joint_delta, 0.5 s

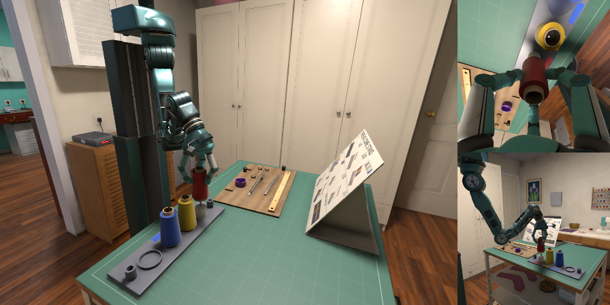R joints 34 16 121 20 -101 159, 428 -187 152, 0 0 -100, -100 4 0, 44, tips 0 -30 152, 26 15 152, -26 15 152. Torso joints 761. Base. Camera 838 -670 452, -50 80 -32, 85 53 0

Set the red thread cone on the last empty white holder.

R502443429498621455485t500511496i486491494m514490494 B500500500
